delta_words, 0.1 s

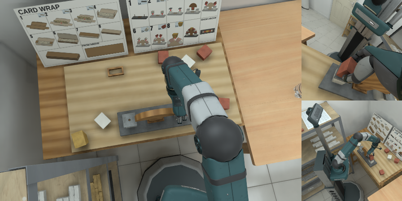R 137 941 167, 18 98 -1, 3 -1 -100, 45, tips 16 14 124, 21 73 125, 4 75 125. Base. Camera 1087, 1 98 22, 100 -1 0

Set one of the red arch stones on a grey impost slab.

R left 2 down 3 near 1 tipaway 0 close 15t501522496i500486497m500492498 B500500500
